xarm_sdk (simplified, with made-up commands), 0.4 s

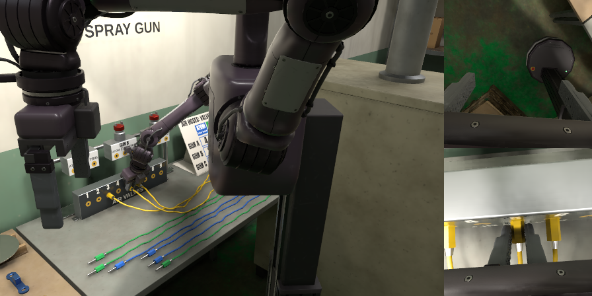R 438 -568 69, 34 -34 -88, -70 -71 1, 16. L 329 394 604, 0 -1 -100, 0 -100 1, 110. Base. Camera 170 815 846, -7 -91 -40, -100 7 3
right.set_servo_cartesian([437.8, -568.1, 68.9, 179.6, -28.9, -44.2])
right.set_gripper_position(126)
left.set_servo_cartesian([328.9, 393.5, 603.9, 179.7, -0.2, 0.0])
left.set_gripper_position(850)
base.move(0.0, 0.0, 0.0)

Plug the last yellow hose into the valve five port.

right.set_servo_cartesian([442.0, -572.3, 69.5, 180.0, -30.2, -44.6])
right.set_gripper_position(3)
left.set_servo_cartesian([330.9, 391.3, 604.2, 179.8, -0.2, 0.0])
base.move(0.2, -0.1, 0.0)
